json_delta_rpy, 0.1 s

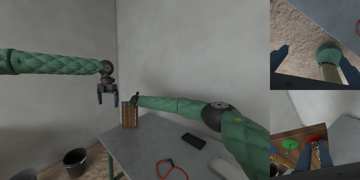R 965 427 1076, 78 39 -50, 45 -90 0, 17. L 573 425 1217, 0 0 -100, 0 -100 0, 110. Base. Camera 147 47 1417, 89 41 -21, 42 -91 0

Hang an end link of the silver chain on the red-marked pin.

{"right": {"grip": 0.33}}
